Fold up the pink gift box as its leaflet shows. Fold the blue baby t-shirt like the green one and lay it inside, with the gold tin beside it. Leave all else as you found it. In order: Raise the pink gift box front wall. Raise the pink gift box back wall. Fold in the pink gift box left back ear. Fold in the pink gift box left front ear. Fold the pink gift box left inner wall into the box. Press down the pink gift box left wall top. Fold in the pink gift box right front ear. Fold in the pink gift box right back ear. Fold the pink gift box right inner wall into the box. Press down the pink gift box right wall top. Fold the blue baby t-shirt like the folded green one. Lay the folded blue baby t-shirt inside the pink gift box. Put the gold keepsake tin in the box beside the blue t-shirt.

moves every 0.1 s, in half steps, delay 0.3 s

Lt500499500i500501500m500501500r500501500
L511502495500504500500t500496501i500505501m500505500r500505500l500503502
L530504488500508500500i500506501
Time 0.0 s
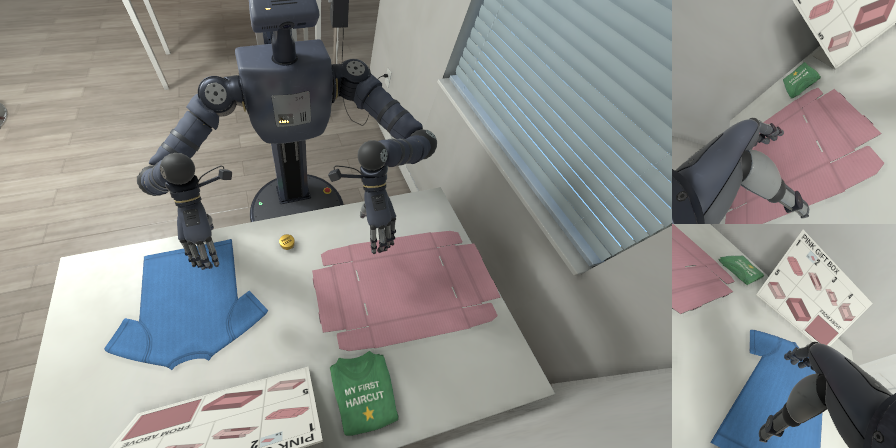C558 R425689348500600500527500404096t515488623i521606624m504606625r487607622l472604602e368693406 L534686359500600500473500596096t515512623i521394624m504394625r487393622l472396602e579673434

L554510479500514500500t500493501i500507501m500505500r500505500l500503502
L576516469500522500500m500505500r500505500l500504502
L589520463500528500500t500493501m500501500
L588522461500530500500t500483502i500508501m500505500
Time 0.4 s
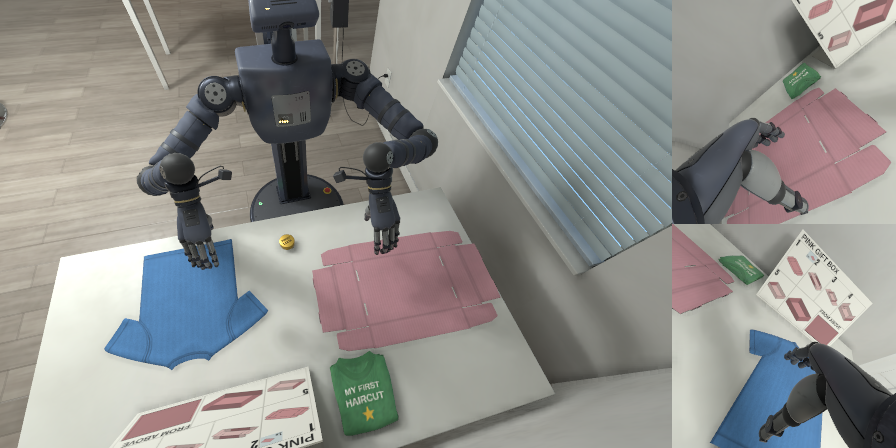C558 R425689348500600500527500404096t515488623i521606624m504606625r487607622l472604602e368693406 L538687358500600500477500597095t515509624i521400625m504398625r488398622l472398604e580673436

L581526465498530501500t500495501i500502500m500502500
L576528469498528501500t500489501i500506501m500505500
L569532472497528499500t500509498i500495499m500499500
L563532475499530498500i500496499m500499500
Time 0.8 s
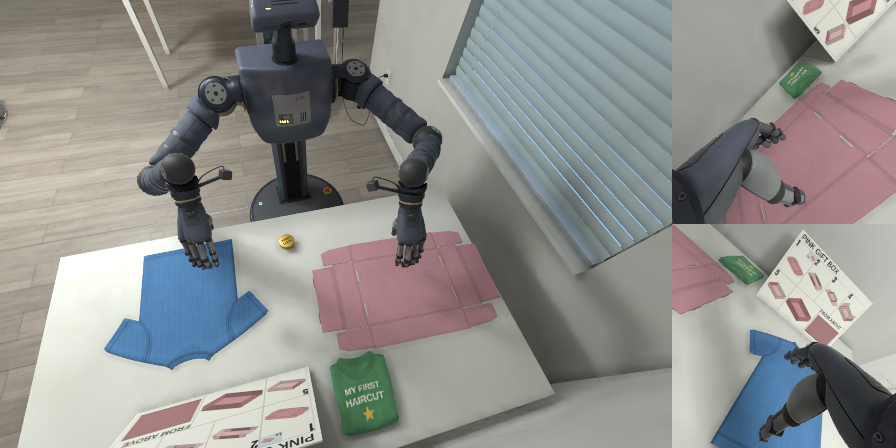C558 R426689348500600500527500404096t515488623i521606624m504606625r487607622l472604602e368693406 L556692349500600501498499600076t515496626i521407626m504403625r488402622l472402606e585674441

L558534477500530500500
L551536481500530500500
L545538483499530498500
L540536486499528498500
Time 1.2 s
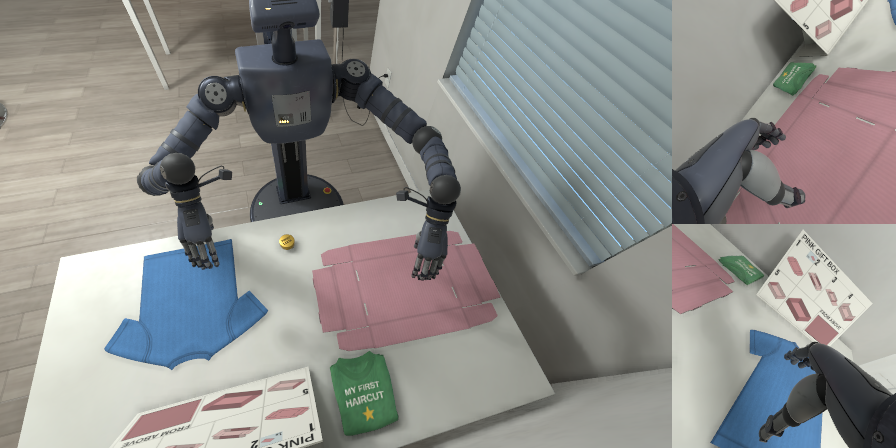C558 R426689348500600500527500404096t515488623i521606624m504606625r487607622l472604602e368693406 L570698343500600500519500598082t515501625i521404625m504403625r488402622l472402606e585675441

L533538491497528499500
L525540493497530499500
L521542497500526500500
L514544498500518500500
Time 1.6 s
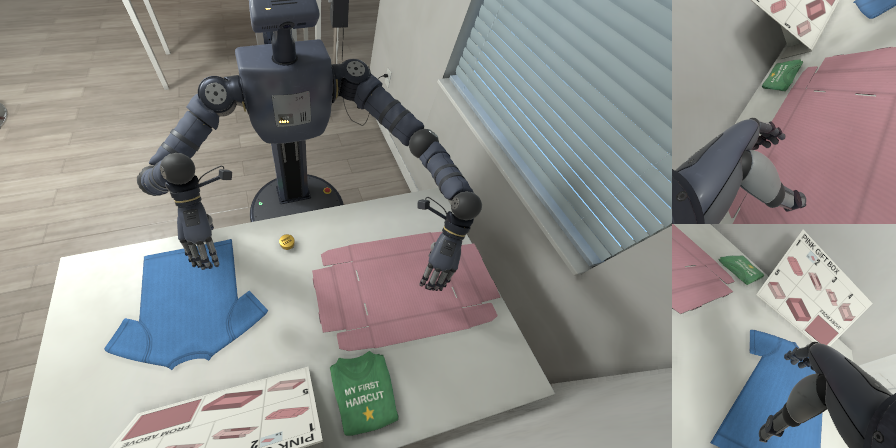C558 R426689348500600500527500404096t515488623i521606624m504606625r487607622l472604602e368693406 L579706340500600500540500592085t515503624i521403625m504403625r488402622l472402606e582675437

L511542499499512498500
L507532501499508498500
L503518501
L500508500
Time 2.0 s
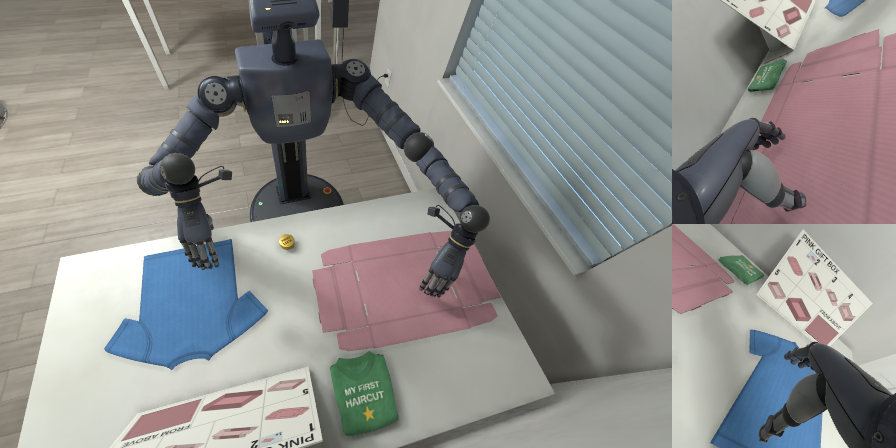C558 R425689348500600500527500404096t515488623i521606624m504606625r487607622l472604602e368693406 L583715339499600500553500585085t515503624i521403625m504403625r488402622l472402606e577674433

L500502500
hold
hold
L500502500
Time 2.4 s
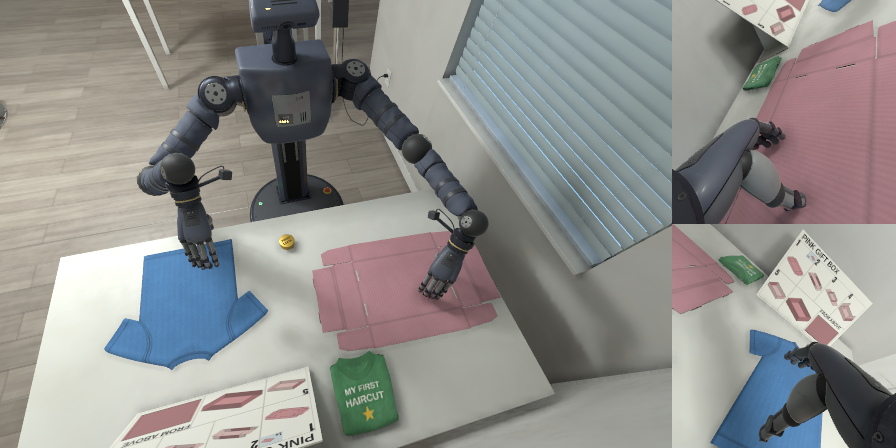C558 R425689348500600500527500404096t515488623i521606624m504606625r487607622l472604602e368693406 L584719339500600500556500583085t515503624i521403625m504403625r488402622l472402606e575675431

L500504500
L500508500
L500508500
L500508500
L500508500
L500508500
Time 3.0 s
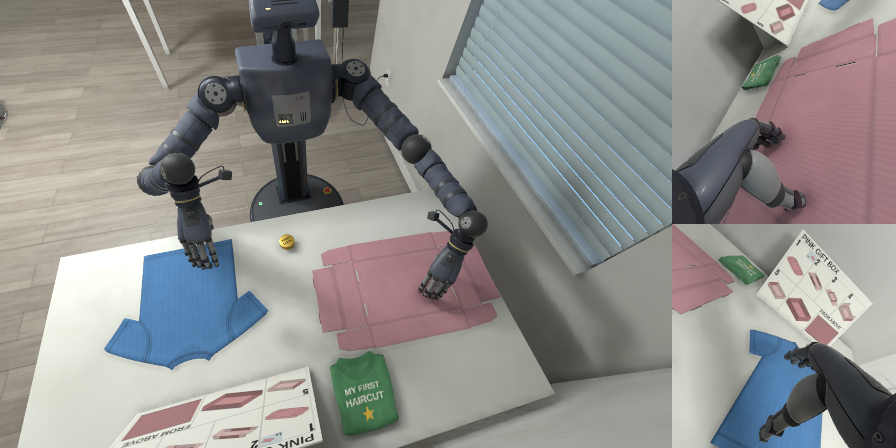C558 R425689348500600500527500404096t515488623i521606624m504606625r487607622l472604602e368693406 L584721339500600500556500583085t515503624i521403625m504403625r488402622l472402606e575675431

L500510500
hold
L501510502
hold
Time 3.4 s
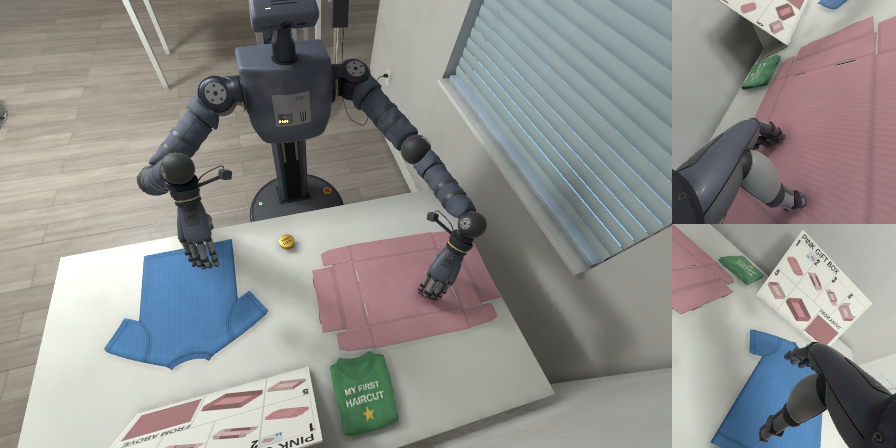C558 R425689348500600500527500404096t515488623i521606624m504606625r487607622l472604602e368693406 L584721339500600499556501583084t515503624i521403625m504403625r488402622l472402606e575676431

hold
Lt500500501
L500512509m500499501
L498512519
L496512533t501501500m500499501
L493512543
L493512547t502498500i500502500
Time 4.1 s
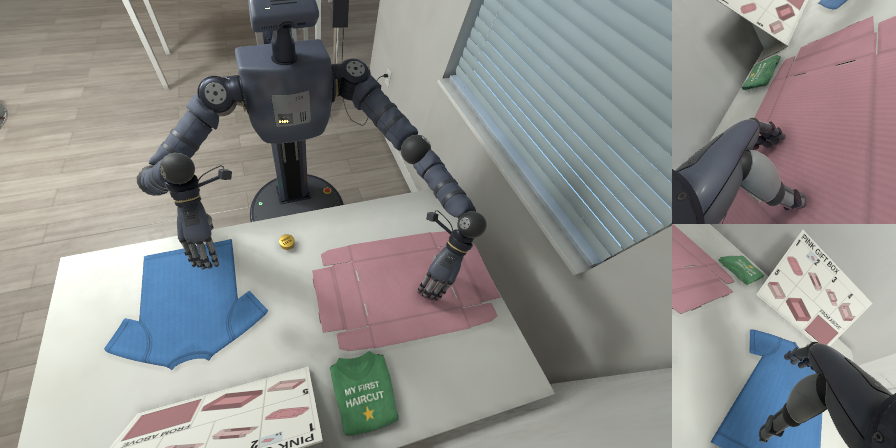C558 R425689348500600500527500404096t515488623i521606624m504606625r487607622l472604602e368693406 L584721339500600499556501583084t514502625i521403625m504403625r488402622l472402606e575677432

L493512547t502491501i500506501m501505500
L493512547t502485501i500509501m501507500
L492512545t503486501m501507500
L492514545t504494500i500501500m500503500
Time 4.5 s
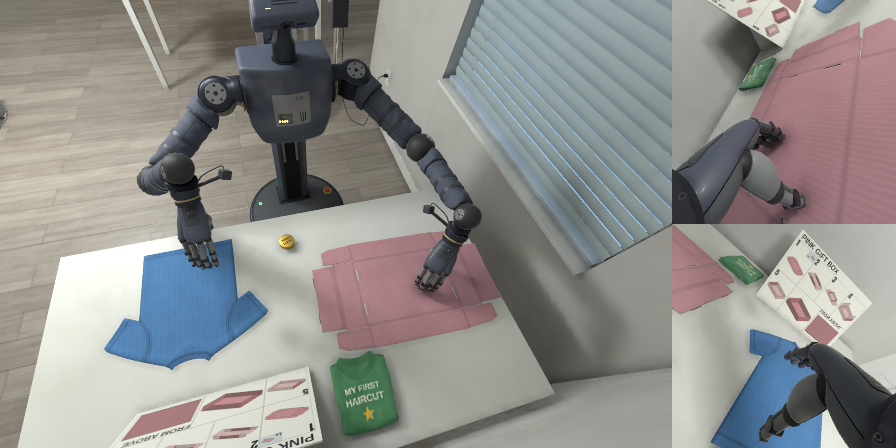C558 R425689348500600500527500404096t515488623i521606624m504606625r487607622l472604602e368693406 L583721345500600498556501583086t513503625i521403625m503399625r488402622l472402606e583683441

L492514545t505513499i500492499m500497500
L492514545t505519498
L492512545t505520498m500497500
L493510547t503512498i500498500
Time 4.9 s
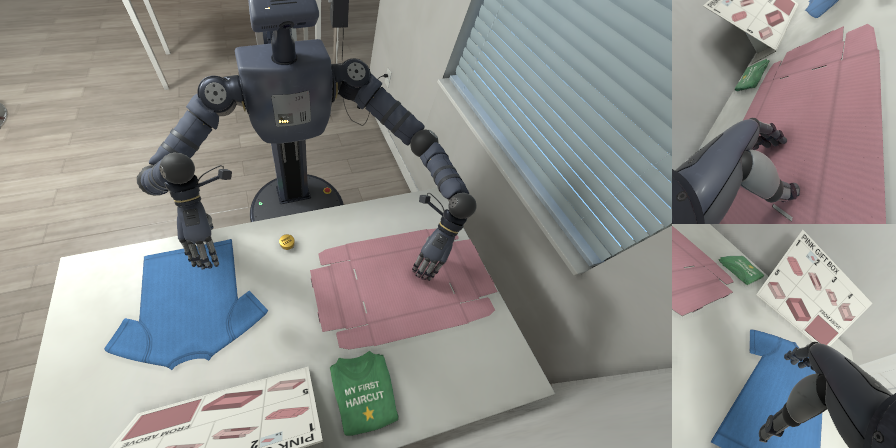C558 R425689348500600500527500404096t515488623i521606624m504606625r487607622l472604602e368693406 L581721355501600499556500583064t511488625i521412626m504407625r488402622l472402606e588687451

L492510548t500501500
L491510546t499495501m501504501
L491510546t498494501m502505501
L492512545t499495501m502506501
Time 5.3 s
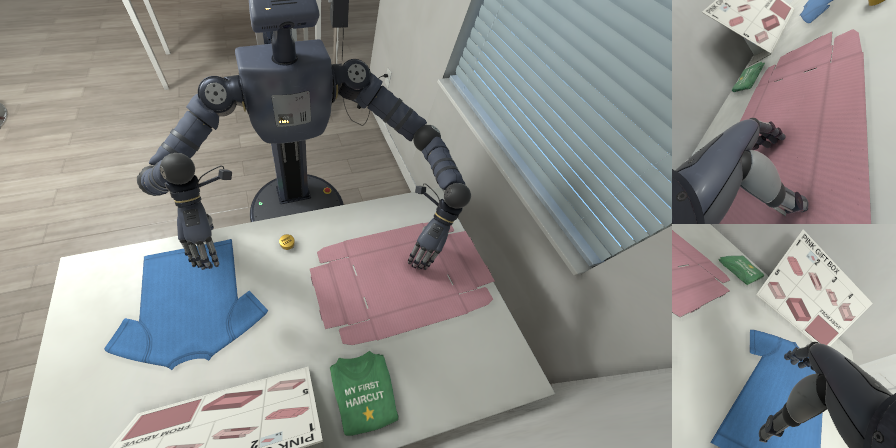C558 R425689348500600500527500404096t515488623i521606624m504606625r487607622l472604602e368693406 L580722363500600498556501583090t516507624i521404625m503400625r488402622l472402606e593689461

L492512545
L493514547t503498501m501505501
L492514545m501505501
L495514536t503499500
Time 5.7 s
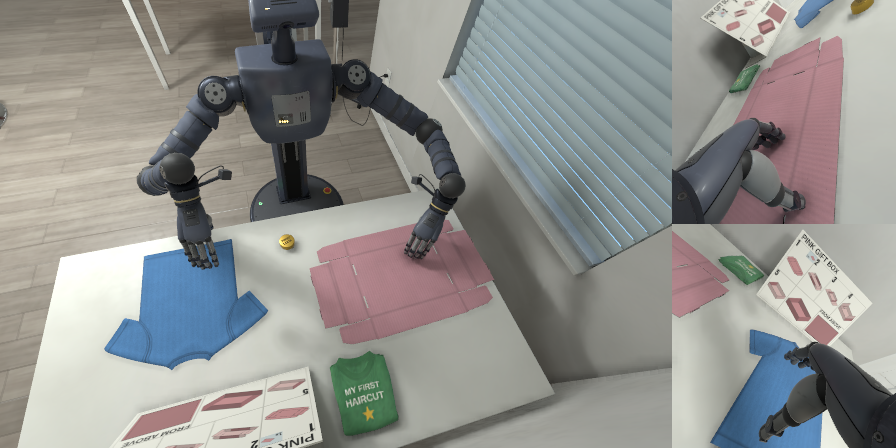C558 R425689348500600500527500404096t515488623i521606624m504606625r487607622l472604602e368693406 L578722372500600498556502583087t513504624i521403625m504401625r488402622l472402606e596689470

L496514524
L498514514t503500500m500504500
hold
hold
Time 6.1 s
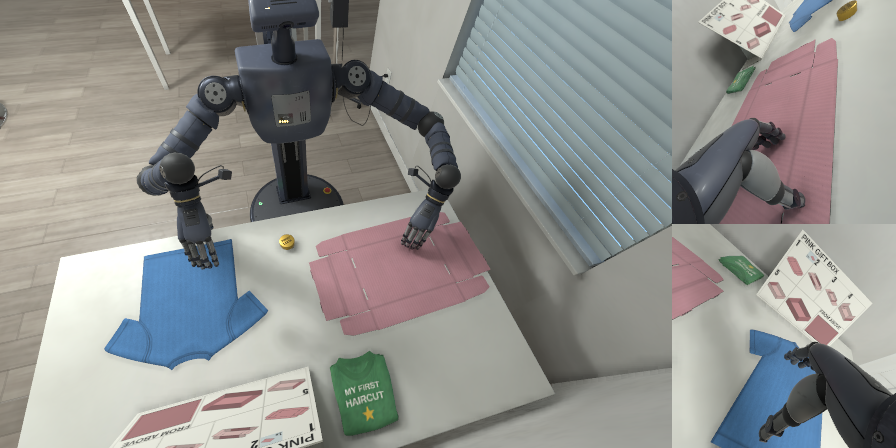C558 R425689349500600500527500404096t515488623i521606624m504606625r487607622l472604602e368693406 L576721381500600498556501583084t514502625i521403625m505403625r488402622l472402606e599688478

Lm500504501
L502510504t504500500
L503502501
L504494494t503501500
L506490484503502501500t500501500
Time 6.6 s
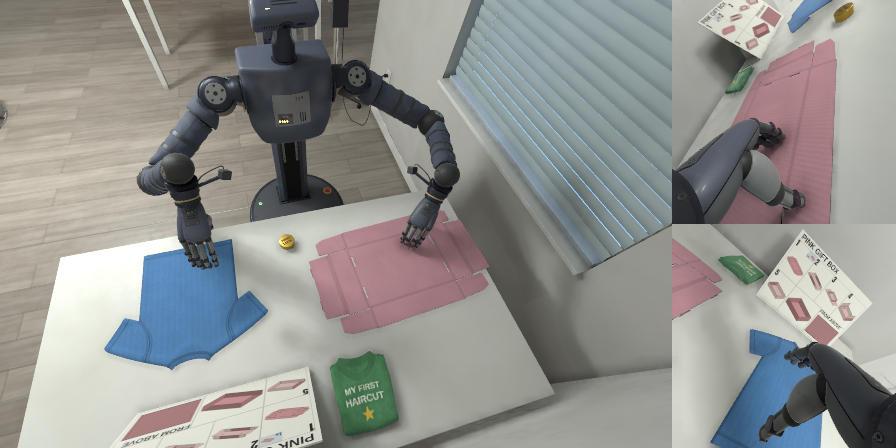C558 R425689348500600500527500404096t515488623i521606624m504606625r487607622l472604602e368693406 L576722383500600498556501583084t514502624i521403625m504403625r488402622l472402606e599688479

L508488474501504502500t498501500m500499500
L509492467498504501500m500497499
L512496464498506501500t498500500
L516498459499506503500
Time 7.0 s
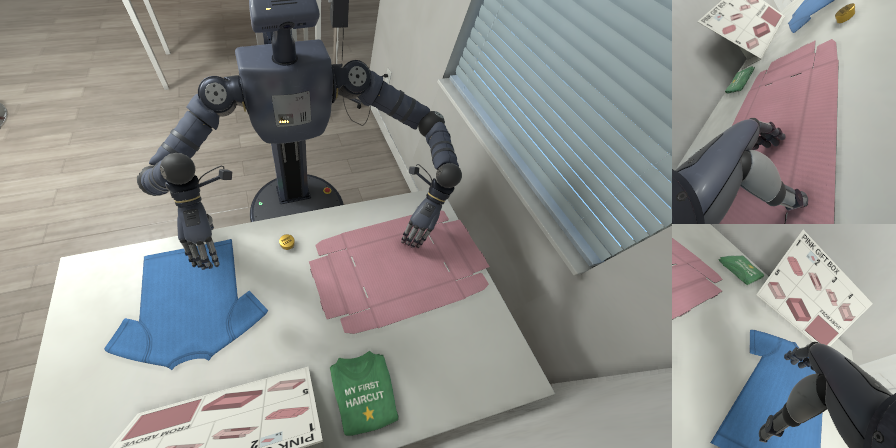C558 R426689348500600500527500404096t515488623i521606624m504606625r487607622l472604602e368693406 L576721382500600499557501582083t518503624i521403625m504407626r488402622l472402606e599688477

L516498455499506503500m500499500
L517498450498506501500
L518498450498506501500
L515500457498504501500
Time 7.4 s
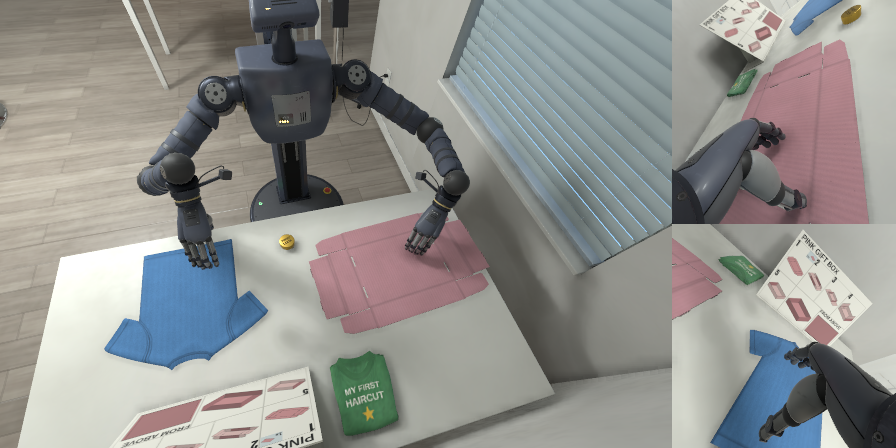C558 R426689348500600500527500404096t515488623i521606624m504606625r487607622l472604602e368693406 L578719375498600499560502580085t515504624i521403625m504404625r488402622l472402606e596689468

L511500471498502501500
L505500487
hold
hold
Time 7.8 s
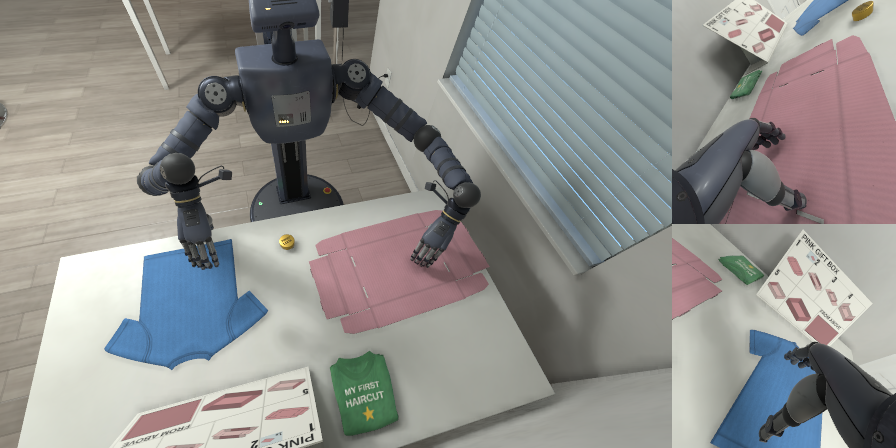C558 R425689348500600500527500404096t515488623i521606624m504606625r487607622l472604602e368693406 L582719363496600498563504577085t515503624i521403625m504403625r488402622l472402606e591688457

Lt514511498i500500501m500490500r500493500l500494497
Lt516514496i500495499m500488499r500491499l499491495
Lt517512496i500494499m500488499r500491499
Lt516506496i500492498m500493499r500492499
